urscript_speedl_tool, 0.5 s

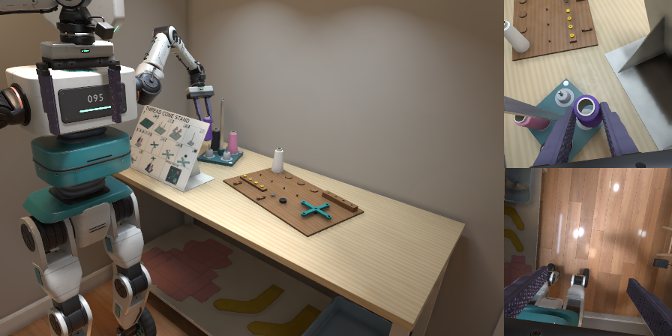R -342 244 776, 0 100 0, -64 0 -77, 128. L -189 499 1728, 28 88 -39, -81 0 -59, 40. Base. Camera 701, 2 39 92, 100 -6 0

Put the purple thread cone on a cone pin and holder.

speedl(in_tool([0.000, 0.000, 0.000, 0.00, 0.00, 0.00]), a=5) # right
rq_move(0) # right
speedl(in_tool([-0.025, -0.027, 0.026, 0.01, 0.00, 0.01]), a=5) # left
rq_move(195) # left
set_base([0.000, 0.000, 0.000])
